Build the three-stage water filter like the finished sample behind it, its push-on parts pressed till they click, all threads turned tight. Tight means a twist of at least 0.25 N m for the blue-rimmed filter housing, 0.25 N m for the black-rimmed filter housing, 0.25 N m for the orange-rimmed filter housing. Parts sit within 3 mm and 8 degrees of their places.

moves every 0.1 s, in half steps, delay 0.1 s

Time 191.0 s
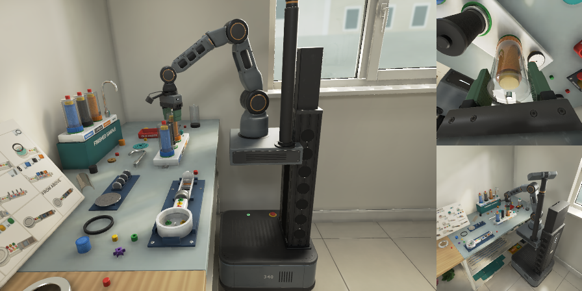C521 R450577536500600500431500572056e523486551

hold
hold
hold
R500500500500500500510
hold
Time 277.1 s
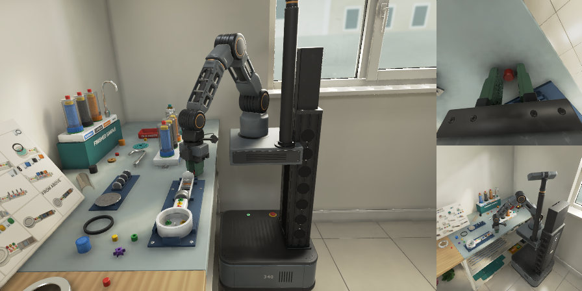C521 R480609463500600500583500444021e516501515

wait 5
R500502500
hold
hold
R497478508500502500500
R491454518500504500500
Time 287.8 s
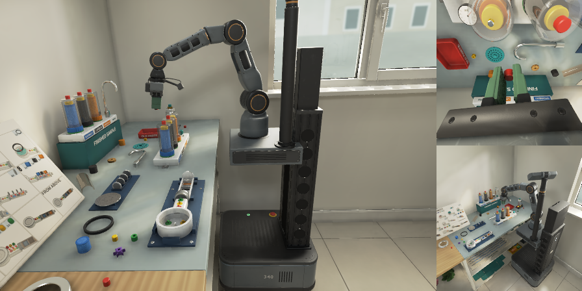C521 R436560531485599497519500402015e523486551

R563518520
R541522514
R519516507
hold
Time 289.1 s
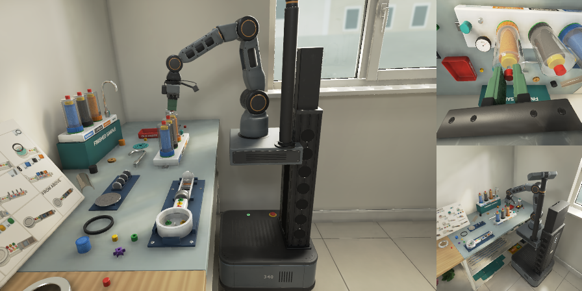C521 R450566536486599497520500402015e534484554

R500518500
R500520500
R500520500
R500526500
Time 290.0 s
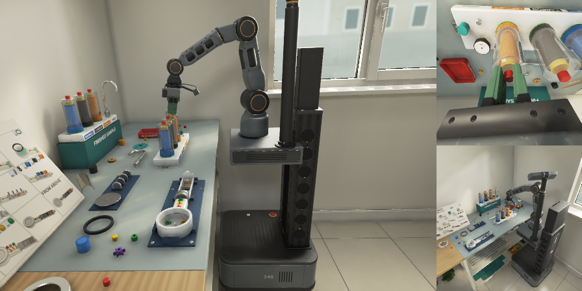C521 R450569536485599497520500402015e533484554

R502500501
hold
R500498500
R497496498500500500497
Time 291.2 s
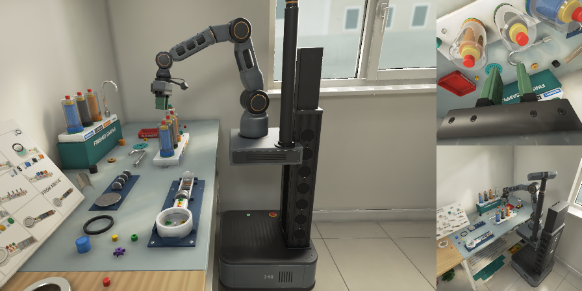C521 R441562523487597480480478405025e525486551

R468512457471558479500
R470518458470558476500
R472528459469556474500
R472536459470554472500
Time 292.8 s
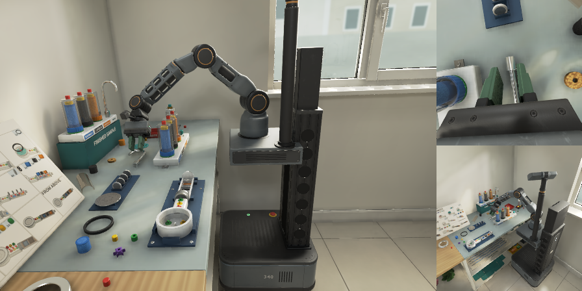C521 R419594491498577436400500504025e488509541

R500514507500498500500
R499532513
R499546513
R500550507
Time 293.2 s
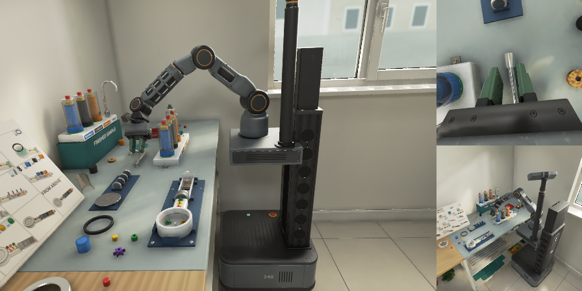C521 R419598493498577436400500503025e487510541

R502542501
R500532500
R500516500
hold
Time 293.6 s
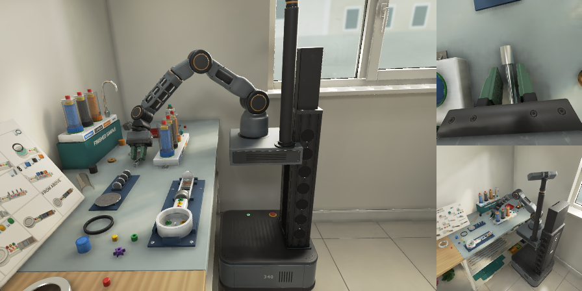C521 R419606493498577436400500503025e484514541

hold
R500500500500500500475
hold
hold
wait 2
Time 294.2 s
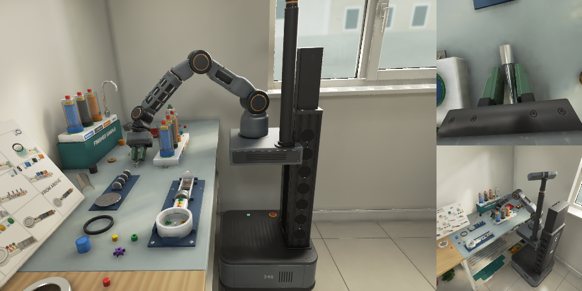C521 R419607493498577436400500503017e483515541

hold
hold
hold
R501474503
R501444510501498503500
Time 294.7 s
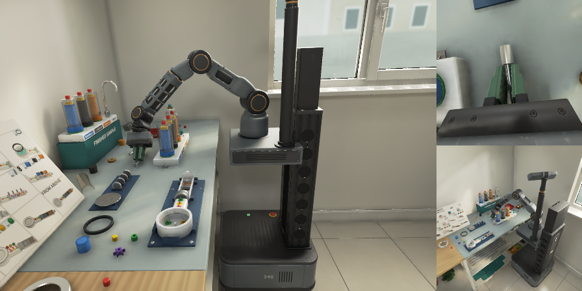C521 R419607493498577436400500503011e483515541

R502418534500490512500
R504410557500478523500
R504418569499462532500
R507432568501452540500
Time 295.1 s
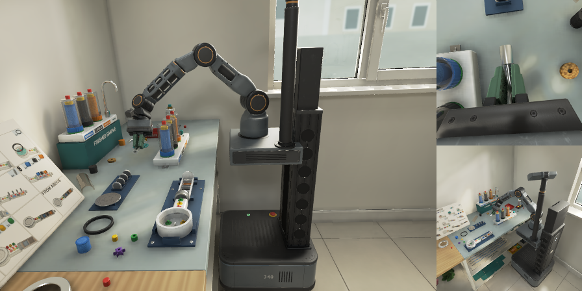C521 R419592499497577436400492496011e490506545

R507448564499448544500
R511452559497446546500
R510454551499446547500
R511456547500448545500
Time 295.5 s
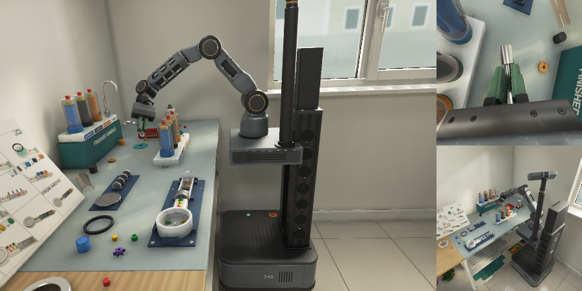C521 R421580513497575434415463462011e496500552

R515458545499448544500
R515460545497448546500
R517460541496448547500
R518462539496448547500
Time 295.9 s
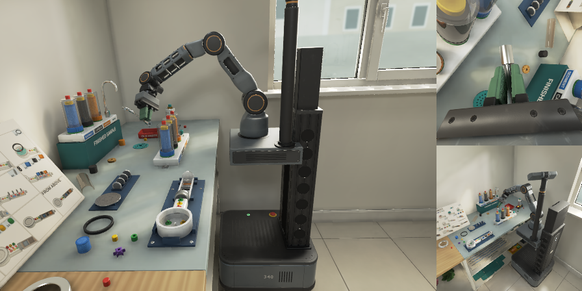C521 R423571522498573432451440437011e500496556

R520462536496448547500
R520462536496448547500
R524462534496450547500
R525466532496450547500
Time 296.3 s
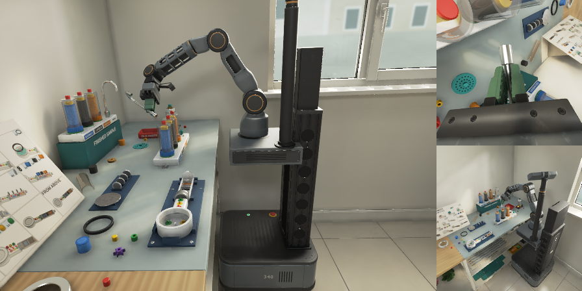C521 R427563530499571429499429429011e505494559

R528468531495450549500
R528468531494450551500
R532474532494452551500
R535478531494452551500
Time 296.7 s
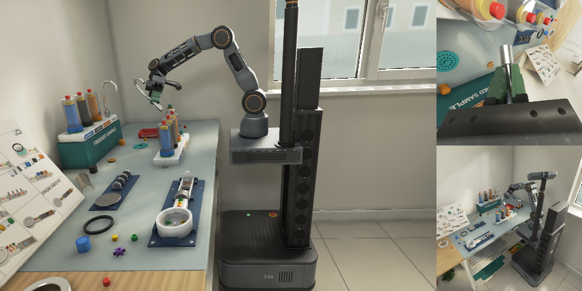C521 R433556537501568427547435440011e511491561

R536484529494454551500
R538490531494454551500
R542496531494456551500
R545504530495458549500
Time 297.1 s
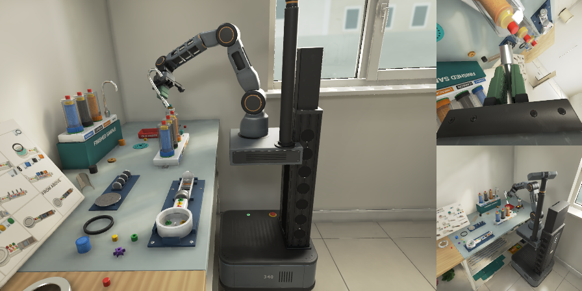C521 R440552543501565424583458465011e517488563

R547518530495460546500
R546536529496464545500
R541572525497474536500
R534602521497484524500
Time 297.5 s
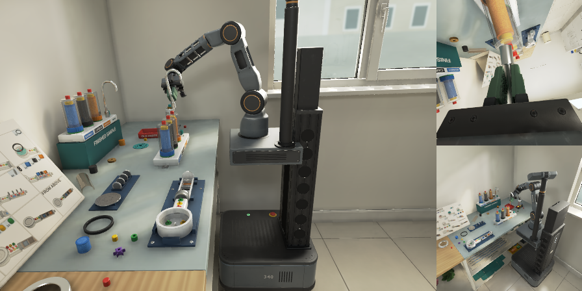C521 R450556549501563422599488492011e521487564

R524612515497492512500
R517600511500498504500
R512580507502502501500
R508556505
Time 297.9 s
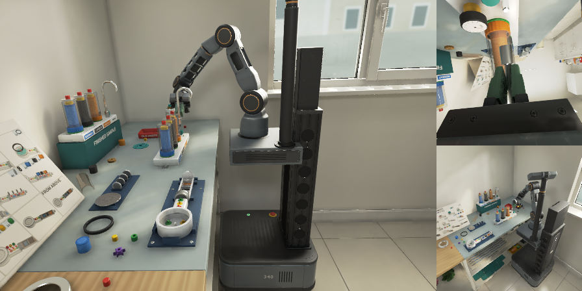C521 R456577552500561421600500500011e515490568

R505528503
R502508501
hold
hold
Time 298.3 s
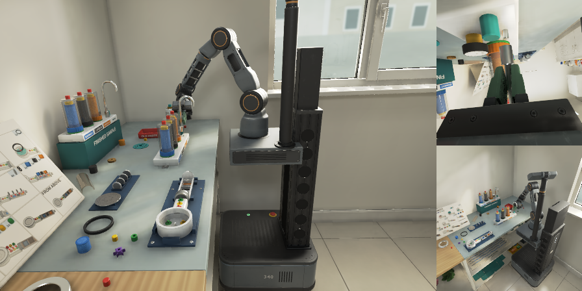C521 R457584553499561421600500499011e511492570

hold
R501500494
R504502490
R503504492
R501504498
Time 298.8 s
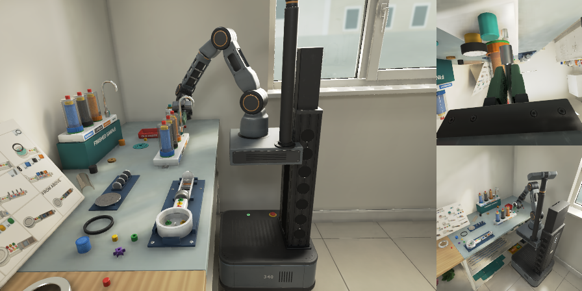C521 R457585552499561421600500499011e511492570

R500510500
R502514501
R500518500
R500516500
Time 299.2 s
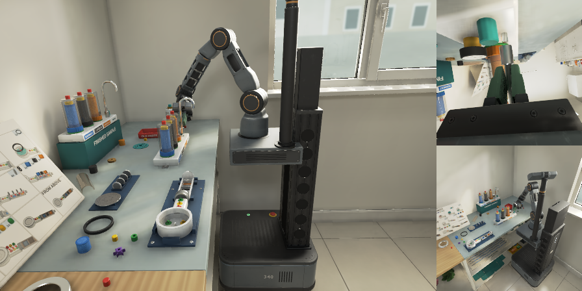C521 R458587552499561421600500499011e510492570

R500516500
R500518500
R500516500
R500516500
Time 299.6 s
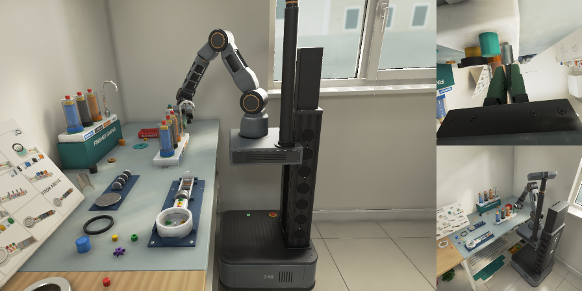C521 R458590552499561421600500499011e508494571

R500518500
R500522500
R498522499
hold
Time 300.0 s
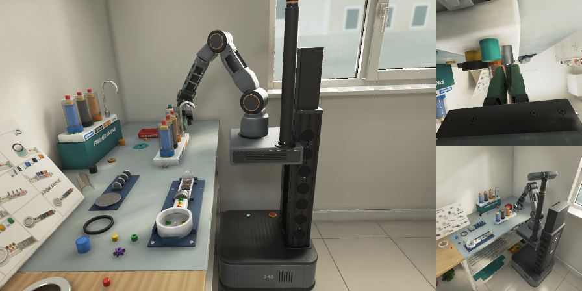C521 R458591552499560420600500499011e506495572

hold
hold
R498508499
R498500499506500499513
R498498499
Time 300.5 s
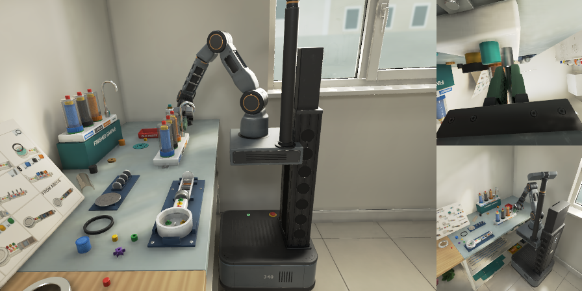C521 R458592552499560420600500499011e506495572

hold
hold
hold
hold
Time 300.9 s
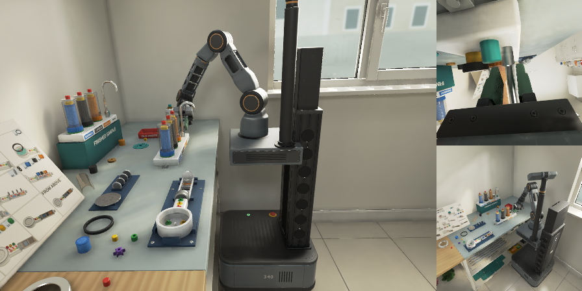C521 R458591552499561421600500499024e507494571

R502498501
R500494507
R499490513
R500486519
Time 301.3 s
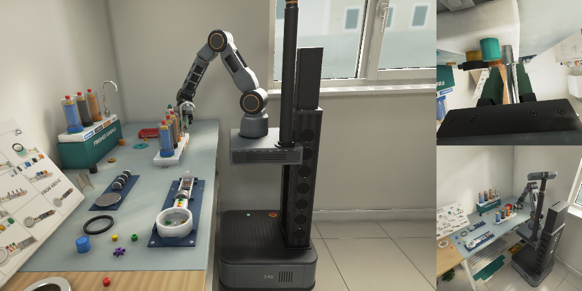C521 R458591553499561421600500499024e507494571

R501482524
R501478529
R499474528500500500540
R502458515500500500540
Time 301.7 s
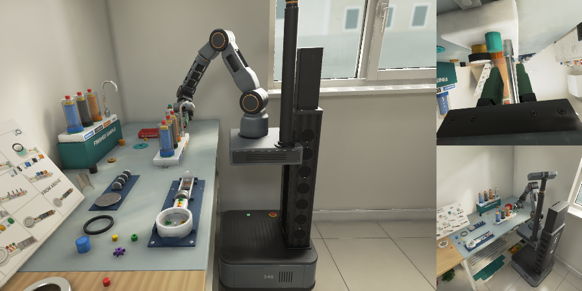C521 R458587558499561421600500499024e509493573

R504436505500500500540
R508404498500500500540
R512380496500500500540
R519368493503502495540
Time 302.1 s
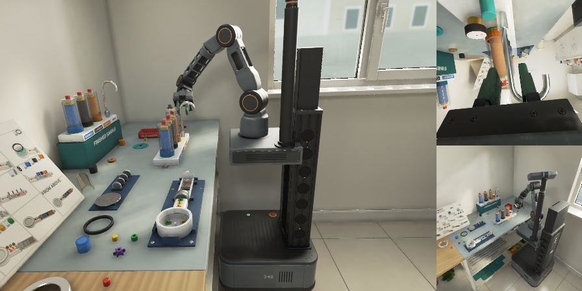C521 R459571559499562421600500499035e517489570

R526372488507506488540
R539396482518516476540
R554426477525524464536
R556452474530530460500
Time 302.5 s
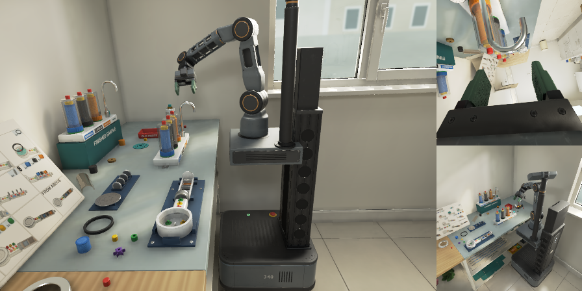C521 R465547556501569427599489490071e535484561

R549466474533534462500
R540474473534536465500
R533476473535538467500
R526478474534538472500
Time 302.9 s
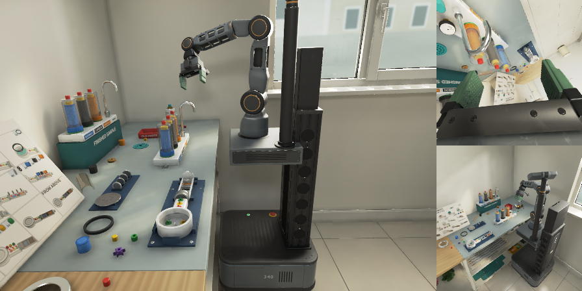C521 R475540551505583445587469461094e551483554

R520478472534540476500
R514480471533540481500
R508482468534538483500
R503486464533538488500
